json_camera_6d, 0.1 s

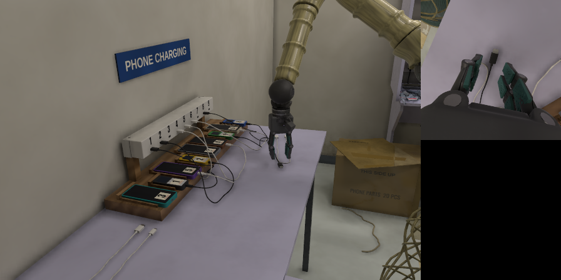R 260 46 1243, 5 93 35, -100 5 3, 45. Base. Camera 1356, -5 -93 -36
{"arm": {"position": [0.260, 0.046, 1.243], "rotation": [-0.008, 0.356, -0.935, -0.999, 0.047, 0.026], "gripper": 0.045}, "base": [0.000, 0.000, 0.000]}

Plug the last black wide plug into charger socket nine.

{"arm": {"position": [0.259, 0.061, 1.253], "rotation": [0.019, 0.362, -0.932, -0.998, 0.059, 0.003], "gripper": 0.024}, "base": [0.000, 0.000, -0.001]}
